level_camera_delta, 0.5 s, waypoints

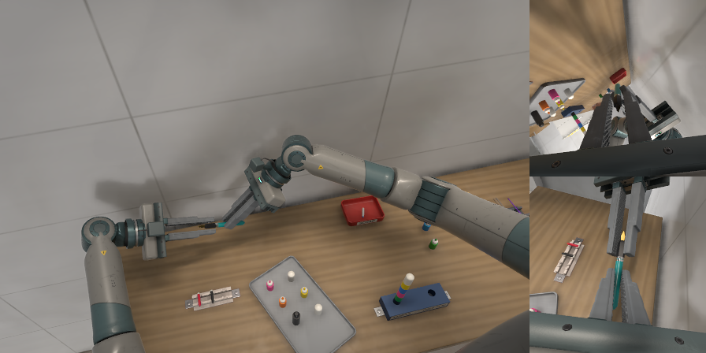R -124 798 551, -68 69 -25, -35 0 94, 11. L -173 791 533, 88 36 32, -13 -47 87, 19. Base. Camera 928, -3 75 66, 100 4 0

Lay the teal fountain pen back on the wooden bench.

R506502502500500500489 L484494494499500500513 B500500500
